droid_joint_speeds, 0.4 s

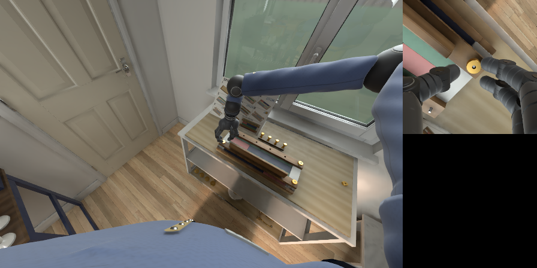R joints 96 22 -110 109 -71 -1 72, 675 -11 852, 0 1 -100, -24 97 1, 28, tips 0 -26 176, 15 25 177, -15 26 178. Torso joints 703. Base. Camera 133 14 1515, 63 15 -76, 23 -97 0

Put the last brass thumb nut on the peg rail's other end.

[0.19, 0.33, -0.14, 0.25, 0.07, 0.05, -0.66, 0.80, 0.000, -0.001, 0.002, 0.000, 0.000, 0.000, 0.000, -0.003, 0.001, -0.001, 0.000, 0.000, -0.002]
